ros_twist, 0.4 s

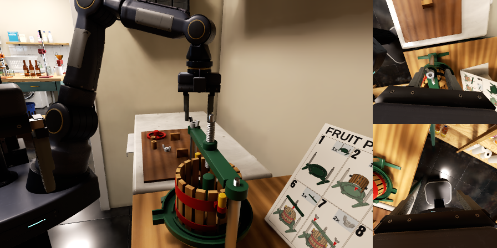R 444 26 279, 0 0 -100, 0 -100 0, 110. L 319 469 260, 1 0 -100, 67 74 0, 52. Base. Camera 730 68 436, -71 62 -33, 65 76 1

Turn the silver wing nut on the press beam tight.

right_twist: {linear: {x: 0.001, y: 0.000, z: 0.000}, angular: {x: 0.00, y: 0.00, z: 0.00}}
right_gripper: {position: 0.110}
left_twist: {linear: {x: 0.008, y: -0.057, z: -0.016}, angular: {x: 0.00, y: 0.00, z: 0.16}}
left_gripper: {position: 0.052}
cmd_vel: {linear: {x: 0.000, y: 0.000}, angular: {z: 0.000}}
